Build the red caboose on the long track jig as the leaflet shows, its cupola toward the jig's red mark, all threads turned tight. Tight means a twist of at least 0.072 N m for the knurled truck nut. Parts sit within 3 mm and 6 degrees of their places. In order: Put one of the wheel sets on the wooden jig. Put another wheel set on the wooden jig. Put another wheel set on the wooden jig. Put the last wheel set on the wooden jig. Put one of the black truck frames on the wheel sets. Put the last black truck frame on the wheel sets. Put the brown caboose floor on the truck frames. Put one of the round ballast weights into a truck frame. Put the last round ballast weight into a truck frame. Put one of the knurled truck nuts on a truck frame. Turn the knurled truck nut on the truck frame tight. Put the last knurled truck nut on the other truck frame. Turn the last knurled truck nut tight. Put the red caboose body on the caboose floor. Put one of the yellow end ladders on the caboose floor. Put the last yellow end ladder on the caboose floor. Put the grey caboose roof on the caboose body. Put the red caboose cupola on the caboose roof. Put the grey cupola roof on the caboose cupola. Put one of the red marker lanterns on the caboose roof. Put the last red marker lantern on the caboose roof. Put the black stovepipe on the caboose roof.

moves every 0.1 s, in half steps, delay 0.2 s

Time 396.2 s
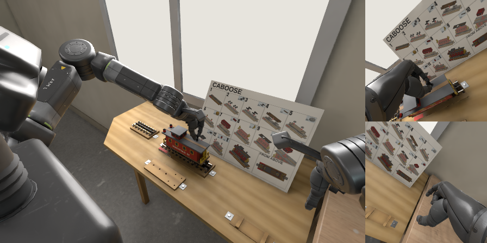C535 R574597312500600500564500577041t515508624i515585625m507543574r490540566l478539560e562565216 L512612386506600501436505424003t515467625i516442627m506456567r490459559l478459553e422541393

Lt500502500i499497500
Lt500505500i499493500m500500501r500500501l500500501
Lt500505500i499494500m500501503r500500502l500502503
Lt501503500i500496499m500500505l500501504
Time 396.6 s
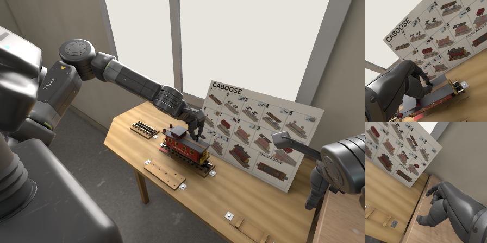C535 R574597312500600500564500577041t515508624i515585625m507543574r490540566l478539560e562565216 L512612386506600501436505424005t515468624i516440626m506456567r490460559l479459553e422541393

Lt500501500m500500505r500500502l500500503
Lm500500504r500500502l500500502
Lm500500502r500500502l500500502
Lt500499500m500500502r500500502
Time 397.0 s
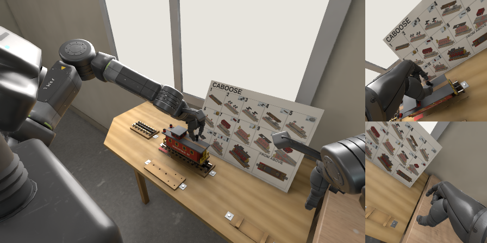C535 R574597312500600500564500577041t515508624i515585625m507543574r490540566l478539560e562565216 L512612386506600501436505424012t515472625i515435625m506456571r490460561l478460557e422541393

L496492498r500500502e498490496
L496484498r500500502l501501501
L498474498i500501500r500500502
L498468500
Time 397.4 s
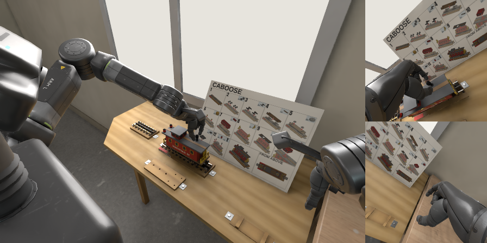C535 R574597312500600500564500577041t515508624i515585625m507543574r490540566l478539560e562565216 L512611386506600501436505424011t515472625i515434625m506457574r490460565l478460559e422540393

L496470500
L496478500
L496488500
L498494500
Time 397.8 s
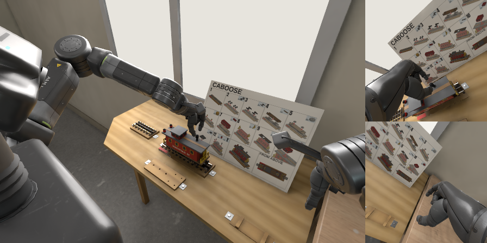C535 R574597312500600500564500577041t515508624i515585625m507543574r490540566l478539560e562565216 L512606386506600501436505424011t515472625i515435625m506457574r490460566l479461560e420538392

hold
hold
hold
L473492512t500506500i500495500
L443486525t500511500i500489500e444494507
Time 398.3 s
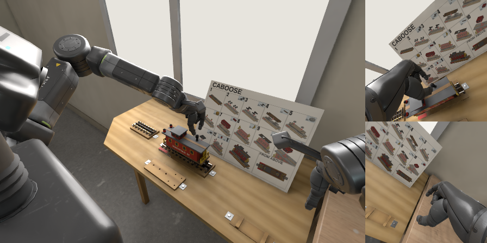C535 R574597312500600500564500577041t515508624i515585625m507543574r490540566l478539560e562565216 L512605386506600501436505424011t515472625i515435625m506457574r490460566l479461560e420537392

L416478541500500502500t500516500i500484500e409494511
L401476548498500504500t500518500i499482500e396500508
L393474552t500515500i500486500e384510505
L393474552498500504500e382518499
